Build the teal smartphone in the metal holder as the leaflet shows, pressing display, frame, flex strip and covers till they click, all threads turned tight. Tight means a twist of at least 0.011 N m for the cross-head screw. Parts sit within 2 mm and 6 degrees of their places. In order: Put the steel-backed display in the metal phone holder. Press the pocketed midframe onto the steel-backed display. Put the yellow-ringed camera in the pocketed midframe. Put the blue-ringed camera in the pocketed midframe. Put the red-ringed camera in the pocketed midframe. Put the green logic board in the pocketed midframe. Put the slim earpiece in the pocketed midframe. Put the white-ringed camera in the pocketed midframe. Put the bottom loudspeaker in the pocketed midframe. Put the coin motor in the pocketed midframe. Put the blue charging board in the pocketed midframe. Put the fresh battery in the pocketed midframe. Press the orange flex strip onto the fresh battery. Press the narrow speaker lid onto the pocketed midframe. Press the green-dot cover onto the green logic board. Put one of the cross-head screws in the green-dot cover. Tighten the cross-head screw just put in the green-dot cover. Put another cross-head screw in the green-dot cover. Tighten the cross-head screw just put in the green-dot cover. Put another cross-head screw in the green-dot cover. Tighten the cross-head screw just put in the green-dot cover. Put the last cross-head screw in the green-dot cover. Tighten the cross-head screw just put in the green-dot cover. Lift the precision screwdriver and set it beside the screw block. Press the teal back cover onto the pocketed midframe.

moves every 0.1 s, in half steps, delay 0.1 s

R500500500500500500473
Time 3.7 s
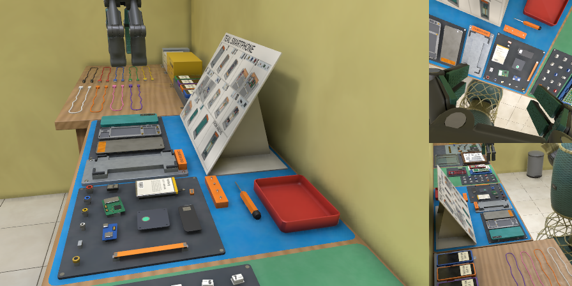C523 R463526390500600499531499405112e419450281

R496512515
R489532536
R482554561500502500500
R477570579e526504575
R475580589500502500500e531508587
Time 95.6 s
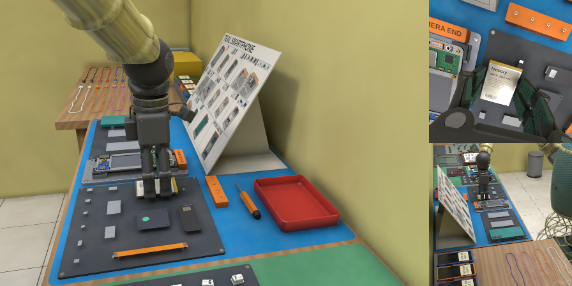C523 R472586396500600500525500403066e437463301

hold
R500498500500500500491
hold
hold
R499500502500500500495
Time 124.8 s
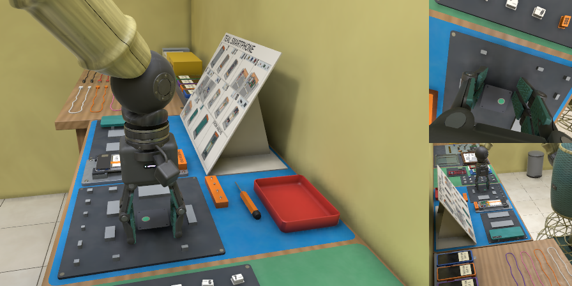C523 R476587363500600499403500476054e417445300

hold
hold
hold
R499490502500500500490
R499478502e490494489
R500462508e485490488
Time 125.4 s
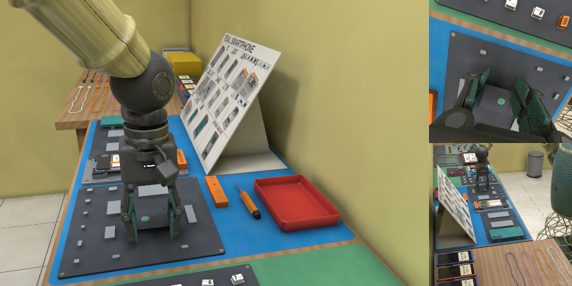C523 R476586363500600499403500476052e417445299

R499454520e483488495
R497466553e491492527
R494482585e506498557
R492496603e511504575
R490498609500498500500e512506580
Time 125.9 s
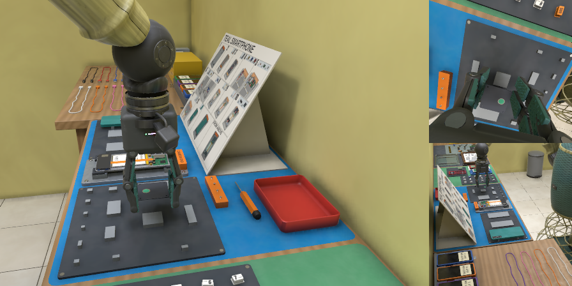C523 R475577373500600499403500476051e414443304

R490500609e512510580
R493500608e511512577
R492500603e510516573
R491502597e509516568
R493510575e510516556
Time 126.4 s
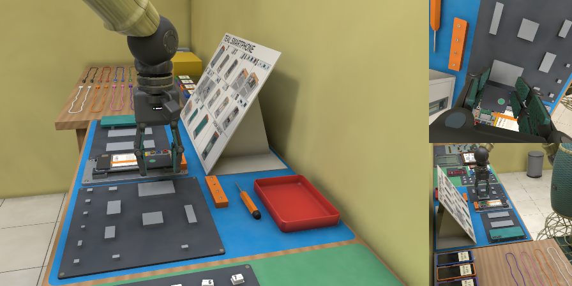C523 R473577402500600498403499475051e417446326

R496520548500498500500e510516540
R498520522e509512521
R501514504e506506508
R500506500e502502501
Re501500498
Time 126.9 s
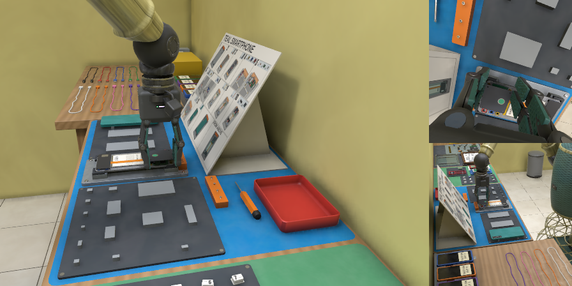C523 R472581414500600498403499474051e419449336

R500500500
hold
hold
R500502500
R499504502
R498504501
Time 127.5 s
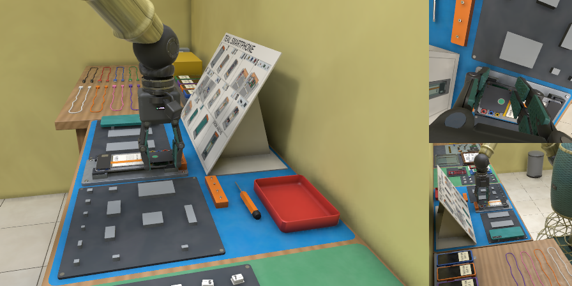C523 R472582414500600498403499474051e420450336

R500504500
R500502500
R500502500
hold
hold
R500502500498502499510
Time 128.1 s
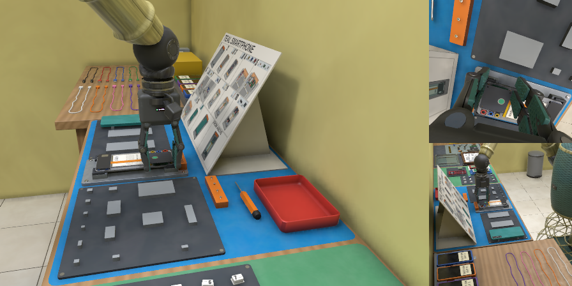C523 R472582414499600498403499474051e420450336

R500502500498502499507
R500502500501500498500
hold
hold
hold
